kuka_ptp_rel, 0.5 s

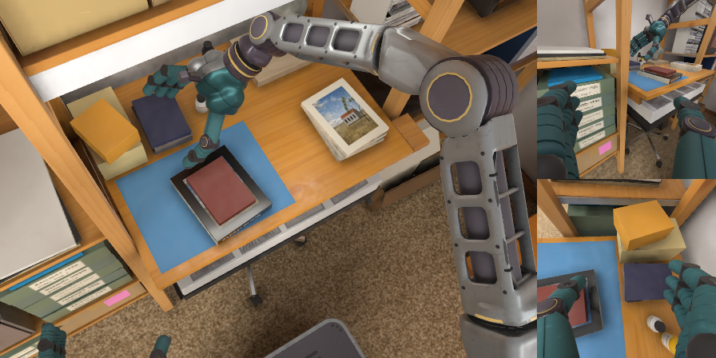R joints 7 51 8 75 20 46 -12, 870 -5 119, 16 64 -75, 99 -12 11, 176, tips 0 -104 232, 37 101 235, 0 100 235, -37 101 235. L joints 75 46 7 129 76 71 -99, 487 354 54, 82 -57 -7, -57 -82 3, 202, tips 0 120 232, 37 -117 234, 0 -117 234, -37 -117 234. Torso joints 21. Camera 243 171 1173, 33 -26 -91, -51 -86 6

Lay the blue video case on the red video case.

R: PTP_REL {A1 -2.87, A2 6.55, A3 -2.18, A4 -14.02, A5 -0.88, A6 4.97, A7 5.57}
L: PTP_REL {A1 0.05, A2 -0.04, A3 -0.01, A4 0.07, A5 -0.03, A6 0.03, A7 -0.07}
